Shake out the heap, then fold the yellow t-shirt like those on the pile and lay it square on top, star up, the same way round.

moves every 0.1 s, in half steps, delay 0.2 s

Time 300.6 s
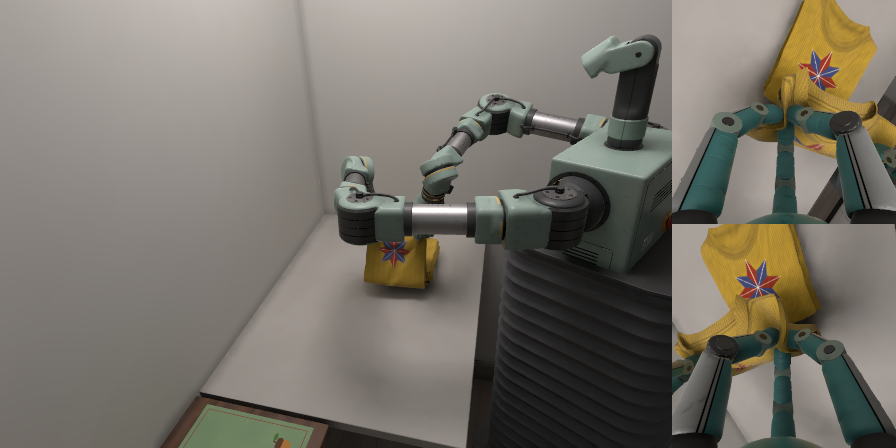C529 R550668535489593534528536411004t500488646i505503647m489504645e605594562 L517668546516593533572467560005t500511645i509495644m491497644e507607455

R517532541 L516530539500498504500
R516532539498500501500 L516530537
R516532537 L517532536499500503500
R517534534 L517534534
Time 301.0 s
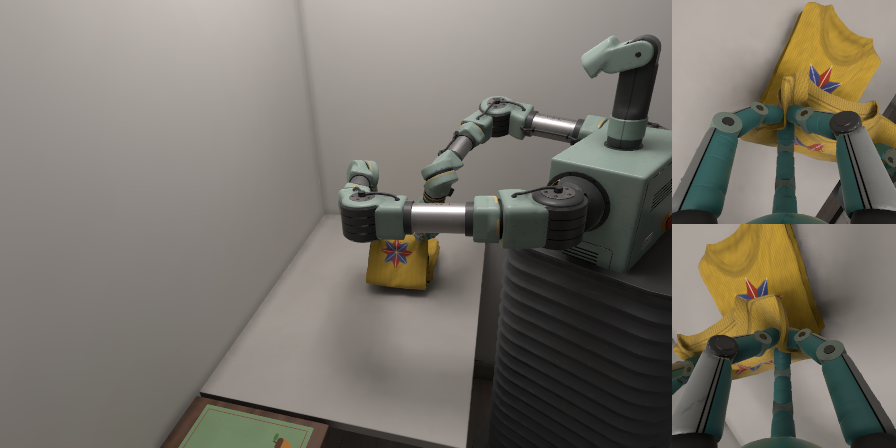C529 R553674543490593534528536411004t500488646i505503647m489504645e608597567 L519674553514593533572468561005t500511645i509495644m491497644e509610462

R517534534498500501500 L517534534499500503500
R516532532 L514532533499500503500
R514532533 L514530533497500503500
R514530533497500503500 L515528535496500502500
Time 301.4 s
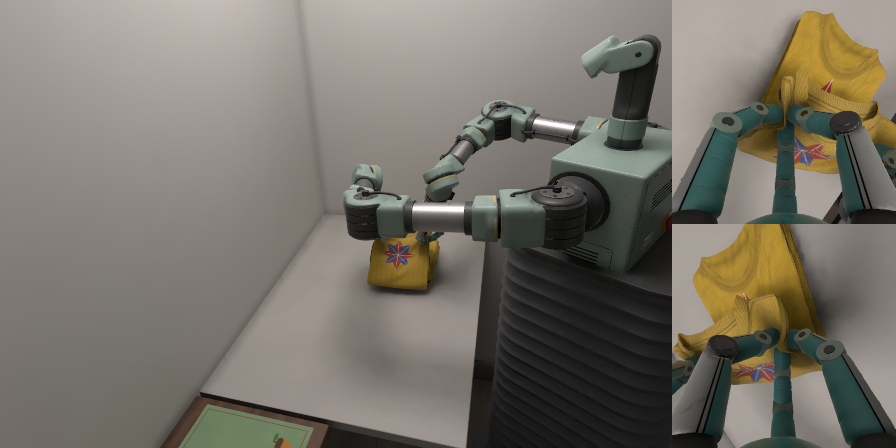C529 R555680549489594533528535410004t500488646i505503647m489504645e612602572 L521680559513594532573469561005t500511645i509495644m491497644e511614469

R515528535 L514528533496500502500
R517526534494498502500 L514526533494500502500
R516522532494498502500 L516522532494500502500
R514522533493498503500 L516520532494500502500
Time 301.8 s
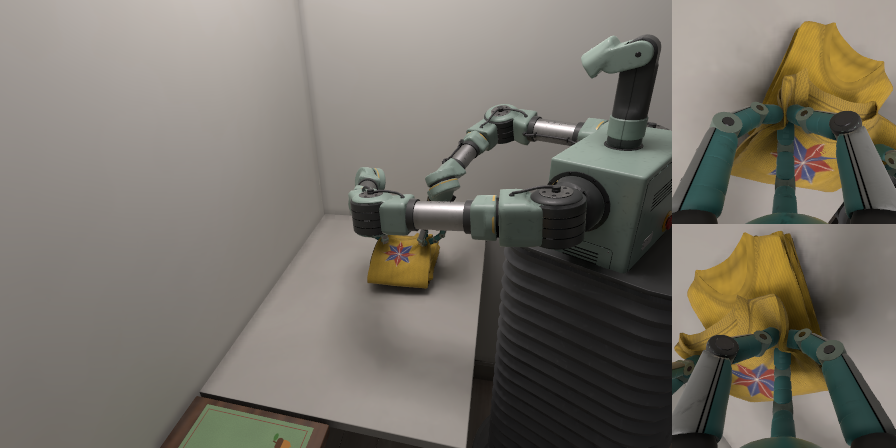C529 R557686555488594532527534410004t500488646i505503647m489504645e616606576 L523686565513595530573471562005t500511645i509495644m491497644e514617477

R513520531493500503500 L515520531494500502500
R513518531493500503500 L512518529494500502500
R514516527 L512516528494500502500
R510510519496500502500 L510510519
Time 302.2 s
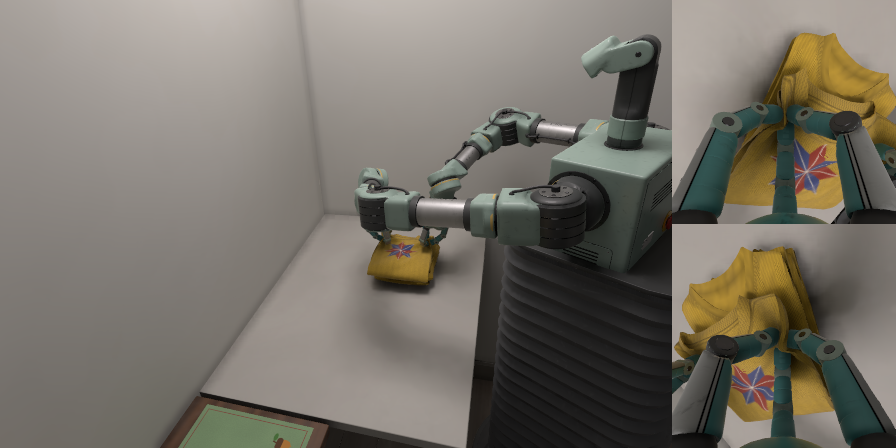C529 R559690560487595527528530409004t500488646i505503647m489504645e621610581 L525690571512596526574474563005t500511645i509495644m491497644e519619485

R507504510
R503500503
hold
hold
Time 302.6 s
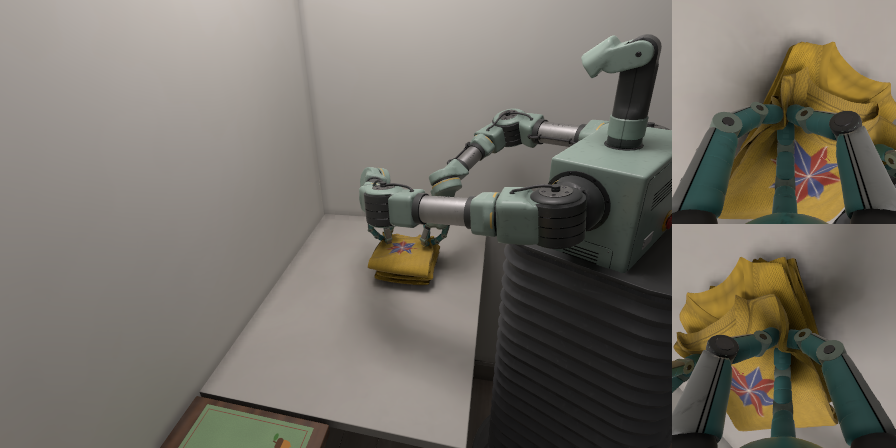C529 R560692564486596525528528408004t500488646i505503647m489504645e625612584 L526692574511596524574476563005t500511645i509495644m491497644e522620490

hold
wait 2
R507500501 L507500501498500501500
R510500504498500501500 L510502504496500500500
R517502508496498502500 L514502507
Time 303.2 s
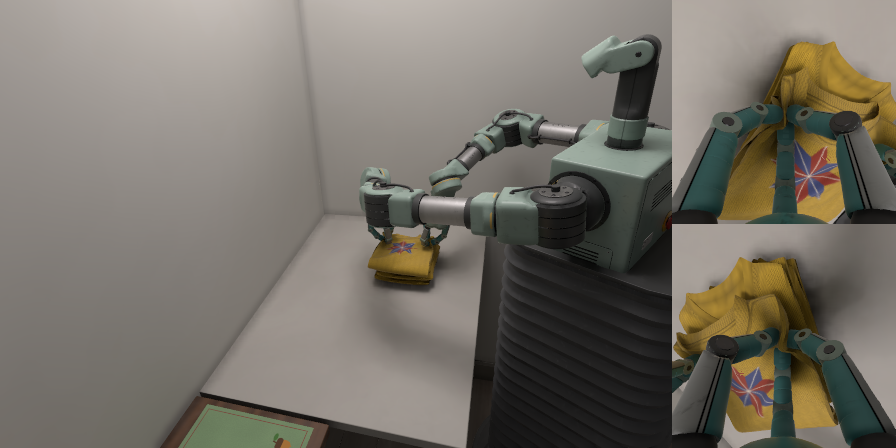C529 R560692563486596525528528408004t500488646i505503647m489504645e625612584 L526692574511596524574476563005t500511645i509495644m491497644e522620490

R515504511 L515504509494500500500t500489494i485509490m515507491
R515506511496498500500 L515504509494500500500t500486492i481511487m519509488
R512506512496500500500 L514506512494500500500t500483490i478512484m522510485
R510506513496500500500 L510506513494500500500t500480488i475514481m525512482
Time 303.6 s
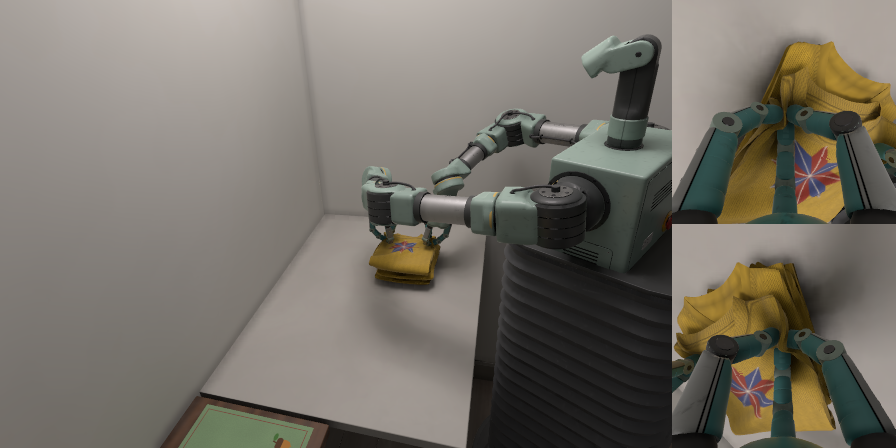C529 R562693565485596523528527408004t500488646i505503647m489504645e627613586 L528693575511597521574478564004t500511644i509495644m491497644e524620493

R508508514496500500500t500528481 L508508514494502502500t500478486i473516477m528514478
R506508515496500500500 L505510513494500502500t500476483i470518473m530515474
R504510514494500500500 L503512512494500502500
R501510513 L499514509494500500500
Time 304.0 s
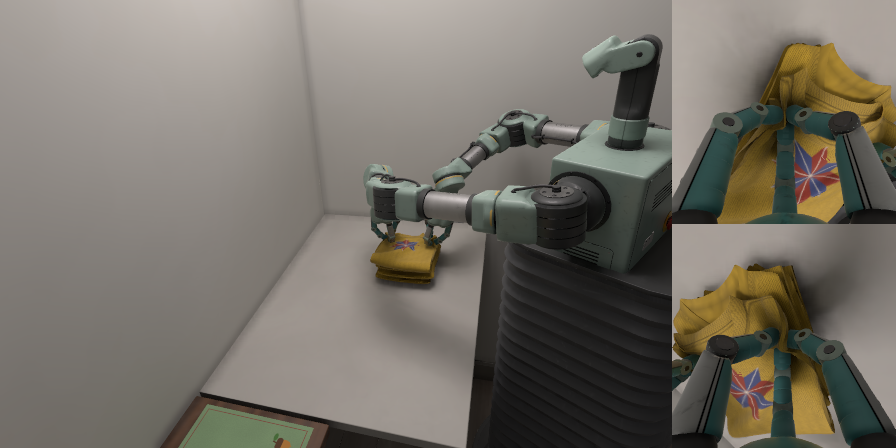C529 R563693566485597521528525407004t500488646i505503647m489504645e630614587 L529693577511598518574480564004t500510644i508495644m491497643e528620497

R498512512496500500500 L498514510
hold
R500512506 L497514503498500501500
L499514503
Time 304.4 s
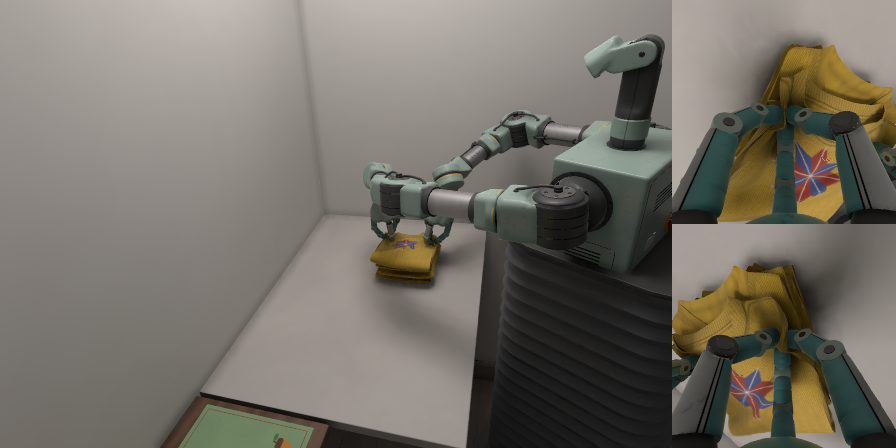C529 R563694568484597518529522407004t500488646i505503647m489504645e631615588 L529693578511598514574482565003t500510644i508495644m491497643e531620502

hold
hold
hold
hold
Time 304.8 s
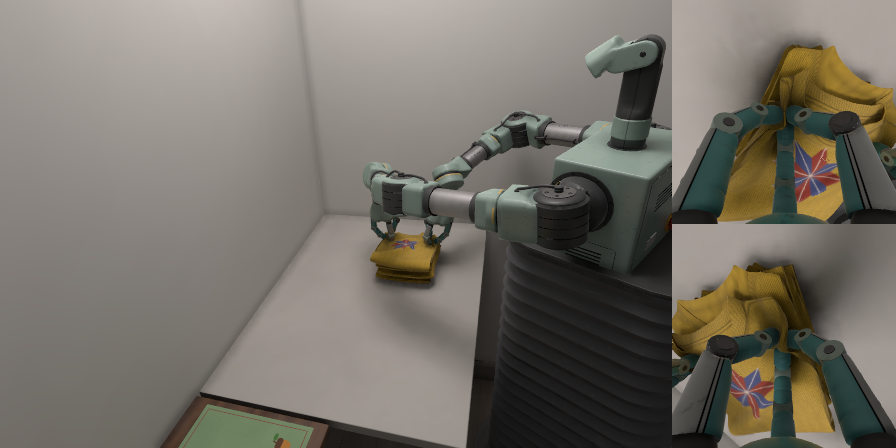C529 R562694568484597517529521407004t500488646i505503647m489504645e631616588 L529693578511598514574483565003t500510644i508495644m491497643e532620503

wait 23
R502502504 L500506500
R503496503 L499498498
R503488503 L501492497
R505482502 L502486499
R506482504 L504486500
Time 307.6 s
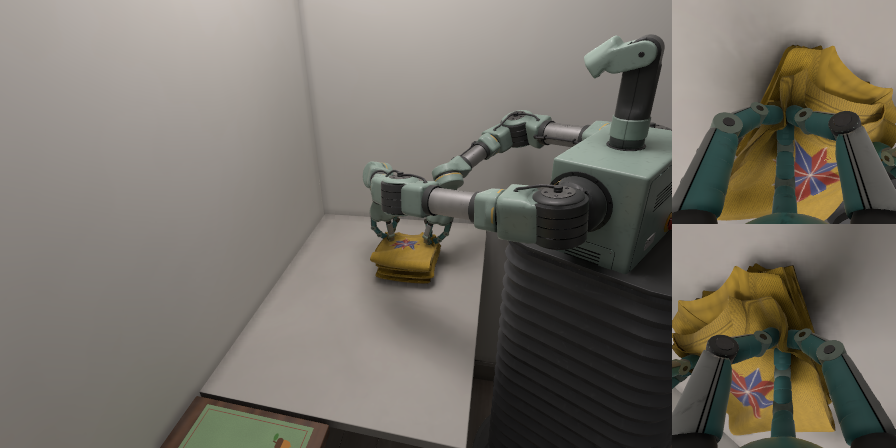C529 R563693568485597517529521407004t500488646i505503647m489504645e631615588 L529693579511598513574483565003t500510644i508495644m491497643e532620503

R509486505 L506486504
R508494509 L507492506
R507498512 L506496508t500481488i475515480m525512481
R505502511 L505500507t500486492i481511487m518509488
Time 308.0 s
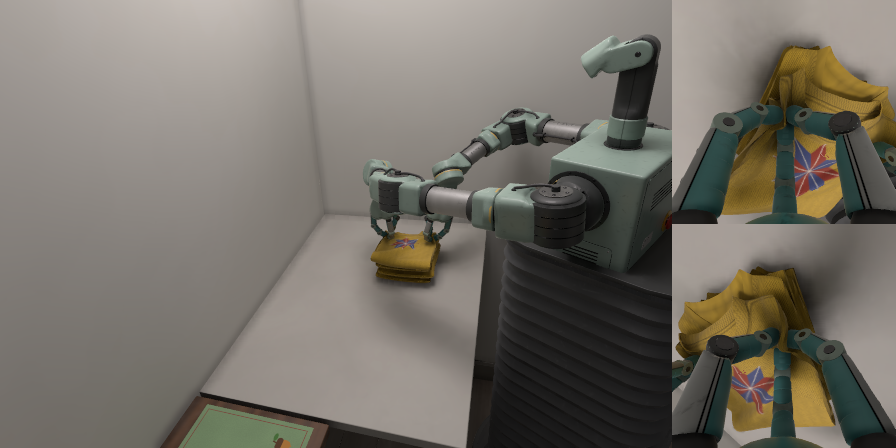C529 R563691569485597517529521407004t500488646i505503647m489504645e632613589 L529692579511598514574483565003t500510644i508495644m492497643e531618502

R504502509 L502502504t500491495i487508492m513506493
hold
hold
Li486508491
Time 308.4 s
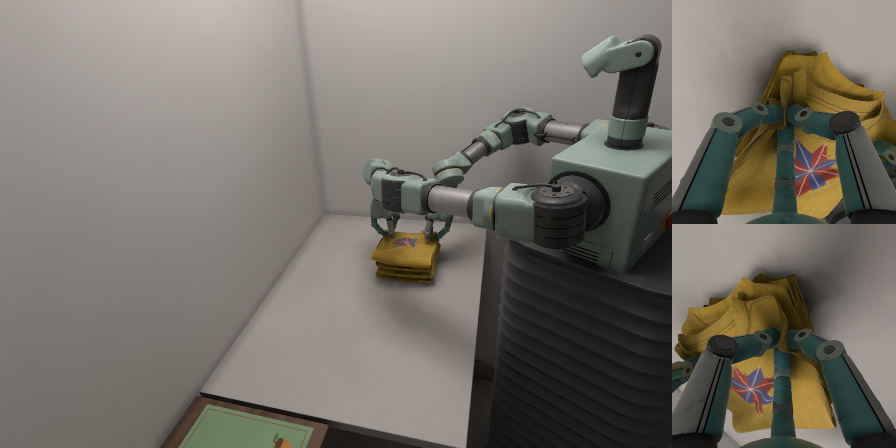C529 R564692571485597517529521407004t500488646i505503647m489504645e633613590 L530692581511598514574483565004t500511645i509495645m491497644e533619504

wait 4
R501500497
hold
hold
hold
Rt500525484i469481470m529486477 Lt500492496i489506493m512504494
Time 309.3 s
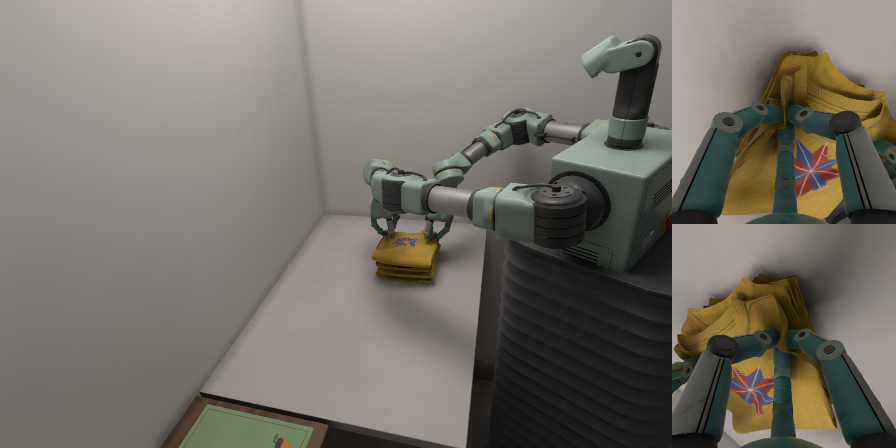C529 R564692571485597517529521407004t500488646i505503647m489504645e633614590 L529692581511598514574483565004t500511645i509495645m491497644e533619504

R502496499t500509493i487492487m514494490 Lt500502499i499500498m501498499
Rt500491500i511506498m494506500 L503496497t500514501i512493501m489491502
R502494499t500484501i520511500m486510502 L503494497t500517502i516491502m485489503
Rt500482502i521512501m484511503 Lt500517502i516491502m484489502
R501494497t500490501i514508501 L503494497t500507501i508495501m487491501
R503494497t500497500i505503500m496503501 L501494497m491493500
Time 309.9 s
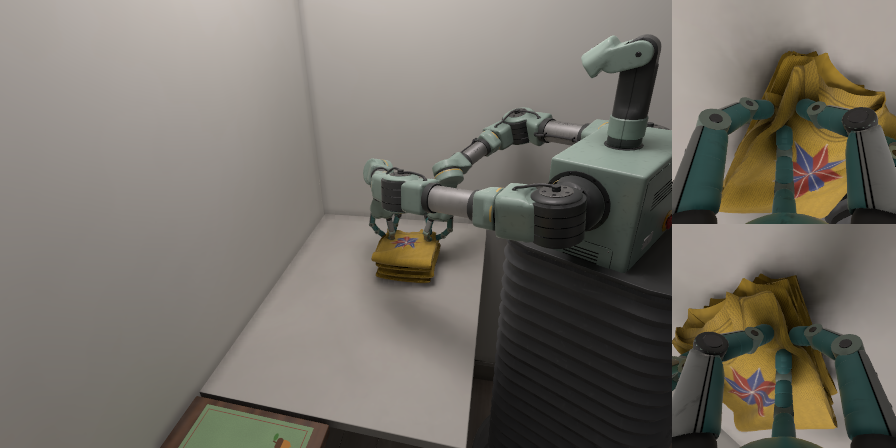C529 R564692571485597517529521407027t500476646i517510646m482510645e634613590 L529692581511598514574483565031t500525646i520488646m481489646e533619504

R503494497t500501500 L501494497t500499500m493495501
R503494497 L501494497t500497499i497502499m502501500
R502494499i499500500 Lt500493498i492505497m510506498
R504494498i499500501 L501494497t500490496i487508495m516510495
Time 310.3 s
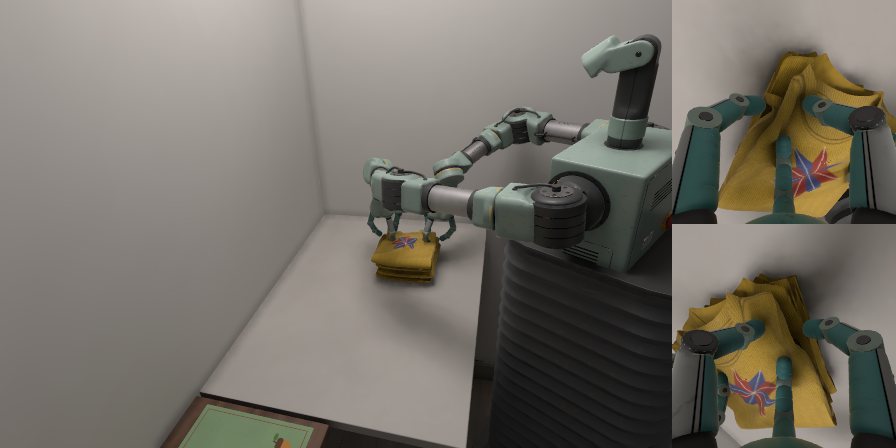C529 R564691571485597517529521407043t500471646i526515646m475515646e634613590 L529691581511598514574483565046t500529647i525485646m471483646e533618504

Lt500490497i488507495m515509495
L501494497t500495499i494503498m507504498
Lt500500501i500500501m500500501
Lt500502502i503498503m497498503
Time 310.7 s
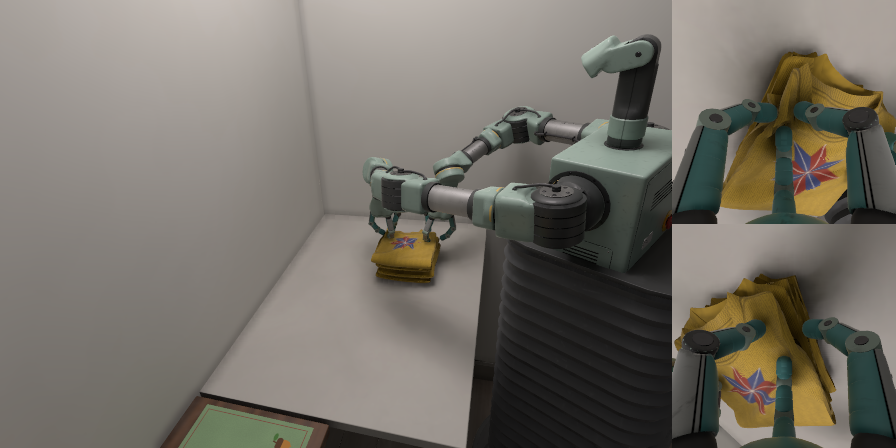C529 R564691571485597517529521407042t500471646i525515647m475515647e634613590 L529691581511598514574483565017t500518643i513493642m486492642e533618504

Lt500502502i504498503m496498503
hold
Li502499502
hold
L502498495i501499501m499499501
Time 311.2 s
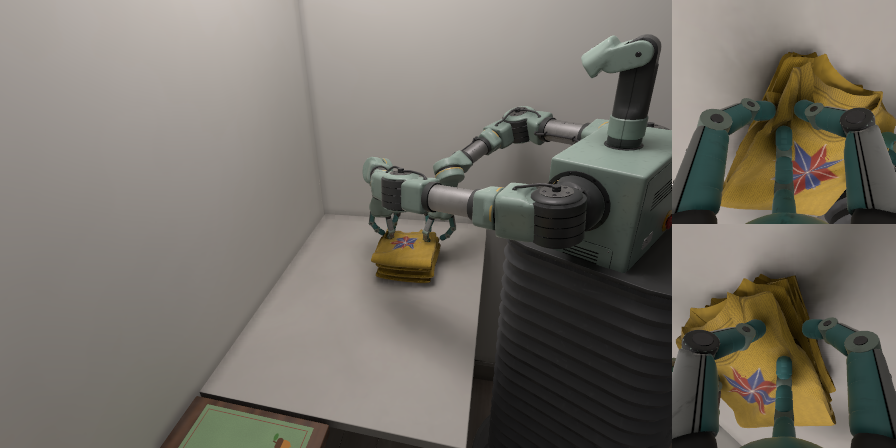C529 R564691571485597517529521407042t500471646i525515647m475515647e634613590 L529691581511598514574483565024t500520646i517490645m483490645e533618504

hold
Lt500501501m499499501
R501496497 Li501500500
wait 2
R503488497 L500486496t500499500
R505478496 L500476496
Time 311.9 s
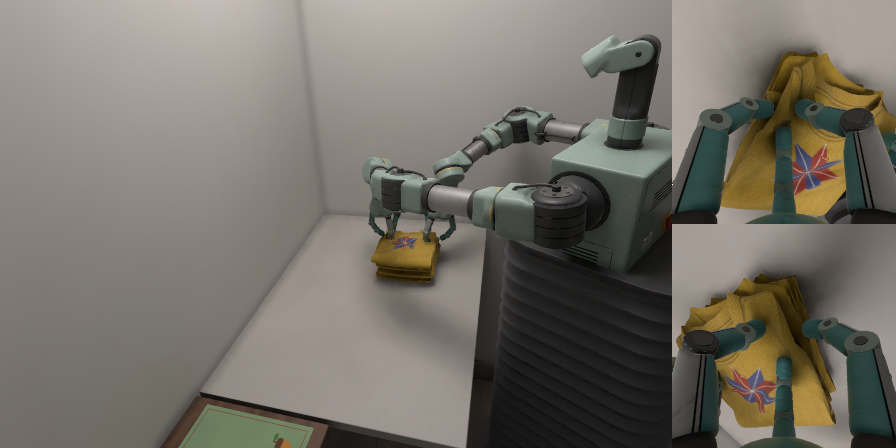C529 R564691571485597517529521407042t500471646i525515647m475515647e634613590 L529691581511598514574483565026t500521646i518490646m482490646e533618504

R505466496 L498466496
R506462493 L500464496t500504500i504498500m496498500
R504460494 L500460496t500508500i507496500m493496500
R505460491 L498458494502500499500i506496501
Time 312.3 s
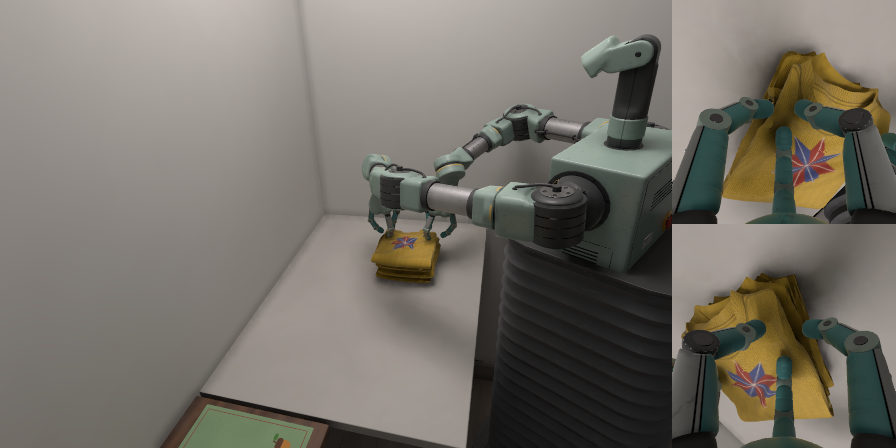C529 R565687571485597517529521407042t500471646i525515647m475515647e634611590 L529687581511598514574483565026t500521646i518490646m482489646e532616503

R503458492 L497458493
R502458490 L496458491504500498500
R502460488 L499458487
R502460488501502502500 L499460487504500498500
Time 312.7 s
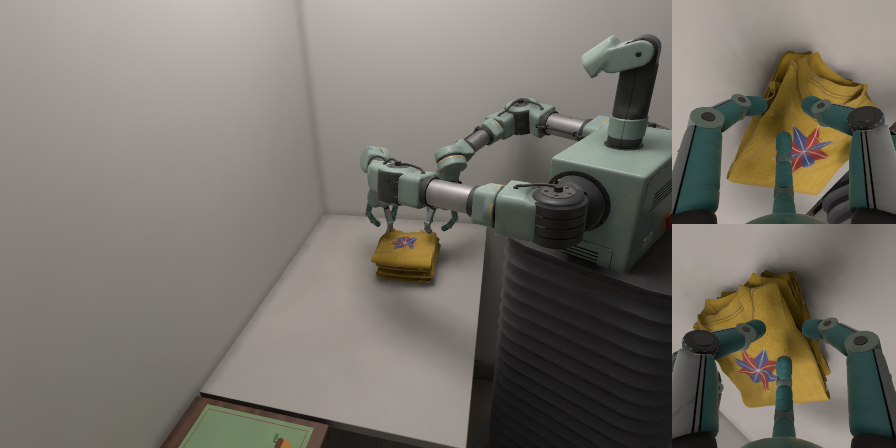C529 R565681570485597517529521407042t500471646i525515647m475515647e635606591 L528681580511598515574482565041t500528646i524486647m475486646e531612502

R501464487 L499462487
R502468488 L497468488504500500500
R501478493 L498478490
L500488494
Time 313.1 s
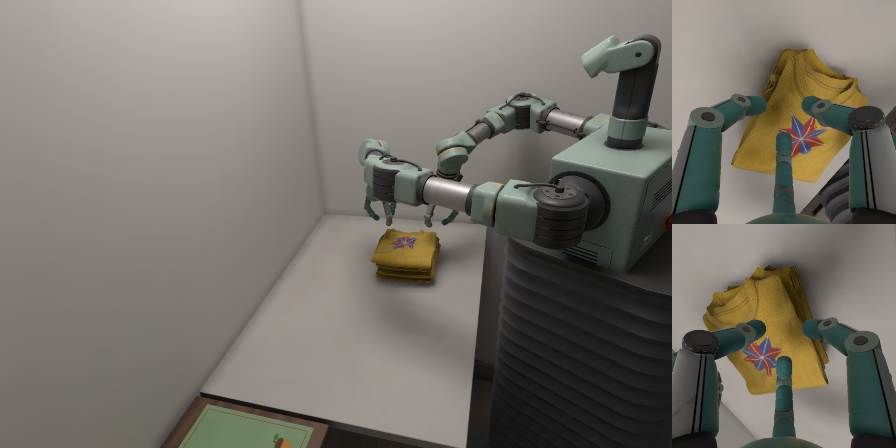C529 R565674568484597518528522406042t500471646i525515647m475515647e635602590 L527674579512598516574480564041t500528646i524486647m475485646e528608499

hold
hold
hold
hold
R505488487t500491500i507504500m493504500 L498486475500498500500t500509500i508496500m493496500
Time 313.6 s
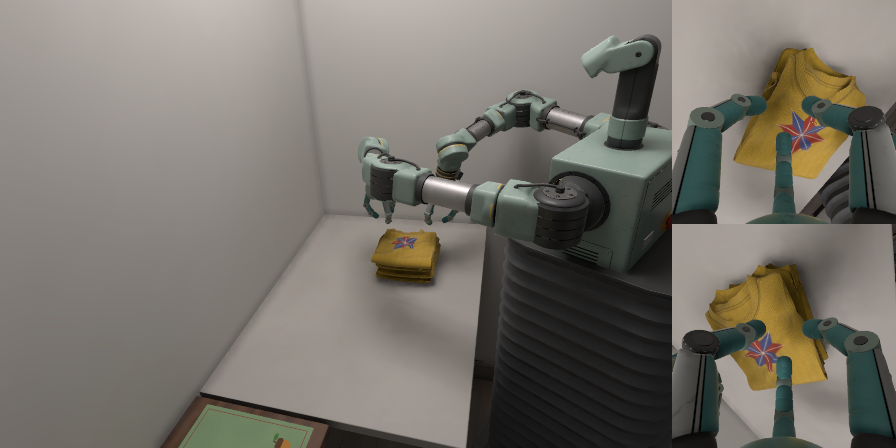C529 R565673568484597518528522406042t500471646i525515647m475515647e635600590 L527673578511598518574480564041t500528646i524486647m475485646e526607497

R510476476498502501500t500483500i515508500m485508500 L490474452500496500500t500517500i515491500m486492500
R512466467496504502500t500477500i521512500m479512500 L483464429500494500500t500523500i521488500m480488500
R513464464496506500500t500478500i521512500m479512500 L482460421500494500500t500523500i521488500m479488500
R514466461t500485500i514508499 L482460416500492500500
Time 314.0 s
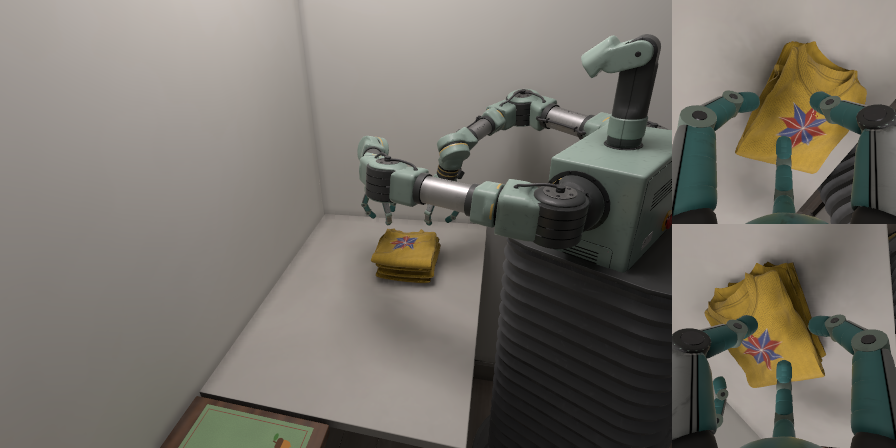C529 R566671566484597517527521406064t500459647i534520647m466520647e634600590 L526670574511598518573480565064t500541647i534480647m466480647e524605494

R514468461496504500500 L481462415498492501500
R515470459496504500500 L481468410498492501500
R515472459496506500500 L481472408498492501500
R514478457496506500500 L483478403497492499500
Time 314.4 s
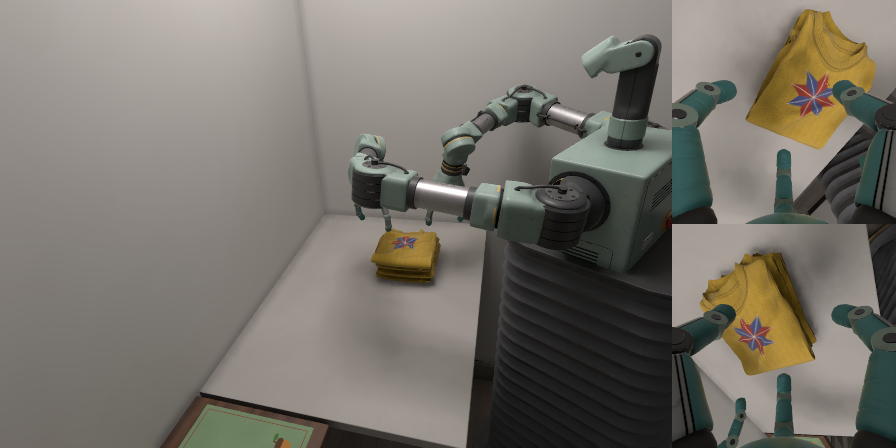C529 R567666560485598516525519405102t500441647i551529647m449530647e634596589 L523665562510598518570480568102t500559647i551471647m449471647e516601480

R514482457497506499500 L481482399496492500500
R515484454497504497500 L482486395496492500500
R515486454497504497500 L480486396496490500500
R515486454497504497500 L482488395496490500500
